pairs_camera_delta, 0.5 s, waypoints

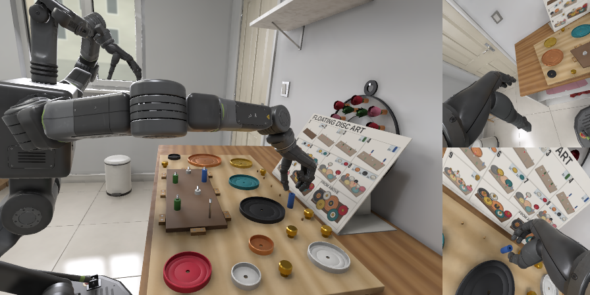R 212 113 702, -7 96 28, 96 -1 27, 28, tips 15 25 124, 24 68 125, 6 69 126, -10 41 66, -21 39 60. L -413 -297 1019, -7 96 27, -89 7 -46, 96, tips 15 12 123, 21 -106 124, 4 -106 125, -13 -107 122, -28 -104 102. Base. Camera 372, 7 -96 -27

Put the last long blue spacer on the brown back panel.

R: position x=-2 y=+28 z=+8 thumb thumb_x=+0 thumb_y=-1 thumb_z=+0 index index_x=+0 index_y=+1 index_z=+0 middle middle_x=+0 middle_y=+0 middle_z=+0 ring ring_x=+0 ring_y=+0 ring_z=+0 little little_x=+0 little_y=+0 little_z=+0 | L: position x=+0 y=+0 z=+0 rotation rx=-0.1 ry=+0.0 rz=+0.0 | base forward=+0 left=+0 turn_left=+0.0
